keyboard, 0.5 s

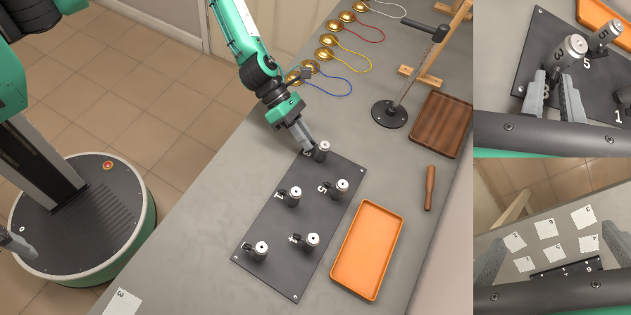R -336 454 75, 0 100 0, 70 0 72, 110. L 171 654 430, 59 52 -61, -49 -37 -79, 17. Camera 694, 0 86 51, 100 1 0

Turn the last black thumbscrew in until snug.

R> w1 L> w1 i32 e28 l33
